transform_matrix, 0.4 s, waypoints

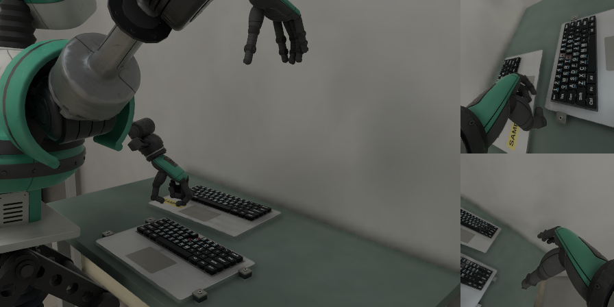R 418 -264 454, 0 0 -100, 100 0 0, 96, tips 15 -12 123, 21 106 124, 4 106 125, -13 107 122, -28 104 102. L 411 58 44, -14 1 -99, -62 78 10, 18, tips 17 -23 106, 17 -69 108, 6 -43 74, -10 -40 66, -21 -39 59. Base. Camera -252 -855 500, 67 69 -26, 72 -69 2
right matrix: -0.002 1.000 -0.002 0.418 1.000 0.002 0.004 -0.264 0.004 -0.002 -1.000 0.454; gripper: 0.096; thumb: 0.015 -0.012 0.123; index: 0.021 0.106 0.124; middle: 0.004 0.106 0.125; ring: -0.013 0.107 0.122; little: -0.028 0.104 0.102
left matrix: -0.771 -0.621 -0.143 0.411 -0.628 0.778 0.007 0.058 0.106 0.095 -0.990 0.044; gripper: 0.018; thumb: 0.017 -0.023 0.106; index: 0.017 -0.069 0.108; middle: 0.006 -0.043 0.074; ring: -0.010 -0.040 0.066; little: -0.021 -0.039 0.059
base: 0.000 0.000 0.000

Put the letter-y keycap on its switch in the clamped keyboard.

right matrix: -0.002 1.000 -0.001 0.418 1.000 0.002 0.004 -0.264 0.004 -0.001 -1.000 0.454
left matrix: -0.308 -0.948 -0.083 0.484 -0.949 0.313 -0.047 0.153 0.071 0.064 -0.995 0.044; thumb: 0.017 -0.023 0.107; index: 0.017 -0.070 0.107; little: -0.022 -0.039 0.059
